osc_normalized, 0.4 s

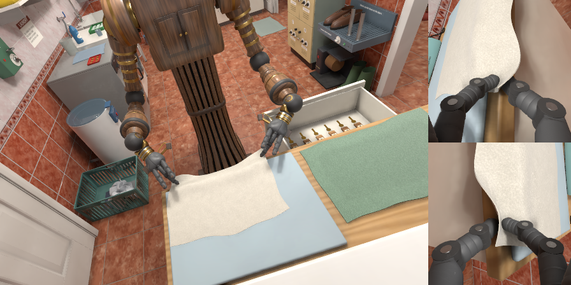R 586 -211 204, 68 49 -54, 63 0 78, 1, tips 0 -9 145, 23 100 131, 0 10 147, -23 98 133. L 587 151 203, 50 -76 -40, -63 0 -78, 0, tips 0 10 146, 23 -100 132, 0 -7 148, -23 -100 131. Camera 1169 -10 934, -70 -1 -71, 22 95 -23

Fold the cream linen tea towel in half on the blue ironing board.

[-0.027, 0.000, 0.041, 0.000, 0.000, 0.000, 1.00, 0.000, 0.019, 0.001, 0.000, 0.000, 0.000, 0.000, -0.023, -0.004, 0.000, 0.000, 0.000, -0.026, -0.003, 0.040, 0.000, 0.000, 0.000, 1.00, 0.000, -0.052, -0.029, 0.000, 0.032, 0.025, 0.000, 0.085, -0.047, 0.000, 0.031, 0.025]
